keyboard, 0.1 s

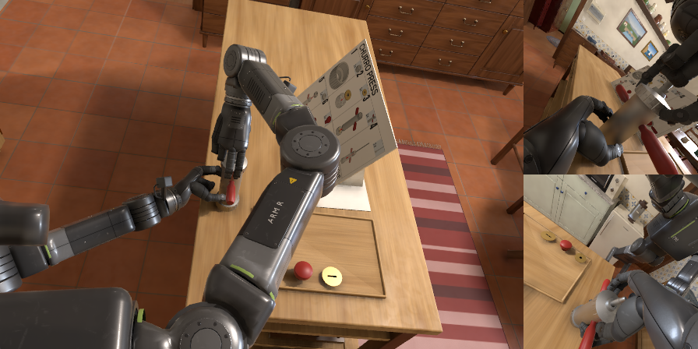R 60 719 600, -1 100 -1, -8 -1 -100, 59, tips 15 9 124, 24 83 125, 6 83 125, -10 40 64, -21 39 58. L 56 823 602, 97 23 4, 4 0 -100, 43, tips 14 -17 124, 23 -74 126, 5 -75 126, -10 -43 56, -22 -42 51. Base. Camera 888, 13 78 62, 99 -17 0

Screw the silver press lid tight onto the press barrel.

R> q2 x1 L> x15
